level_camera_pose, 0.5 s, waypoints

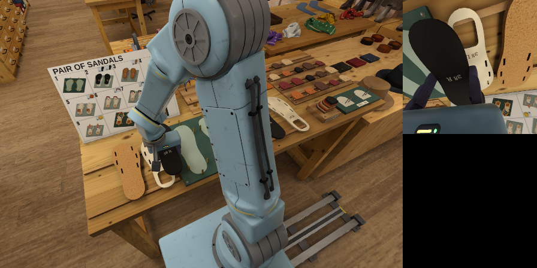R -143 552 363, -1 100 -1, -92 -1 -40, 64. Base. Camera 626, 0 77 64, 100 0 0
R464638341499600499408499460064 B500500500

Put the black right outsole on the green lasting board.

R508642362500600500408500461055
